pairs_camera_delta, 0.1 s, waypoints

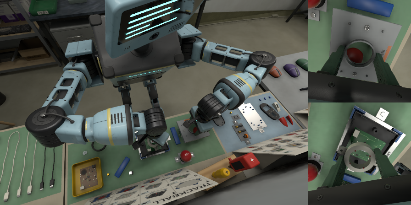R -3 171 650, -3 52 85, -83 -49 27, 55. L 194 121 706, -6 52 85, -28 -83 48, 57. Base. Camera 727, 3 -52 -85

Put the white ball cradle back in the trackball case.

R: position x=-4 y=-6 z=+17 rotation rx=-0.1 ry=+2.5 rz=+4.0 grip=-12 | L: position x=+0 y=+0 z=+0 grip=-12 | base forward=+0 left=+0 turn_left=+0.0
